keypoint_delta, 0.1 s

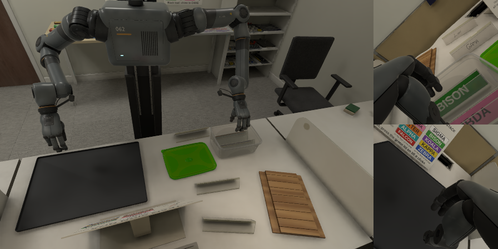R -479 673 572, 1 100 0, 32 -1 -95, 40, tips 16 19 124, 26 75 124, 6 75 125, -13 40 66. L 304 684 737, 5 99 -16, -23 17 96, 66, tips 17 21 119, 25 -62 124, 6 -61 123, -14 -60 120. Base. Camera 814, 5 68 73, 100 -7 0

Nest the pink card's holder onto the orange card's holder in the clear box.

R500500500501499497498499505t500500500i499499500m500500500r500500500 L503492493497498506497507514t500500500i500503499m500501500r500500500 B500500500
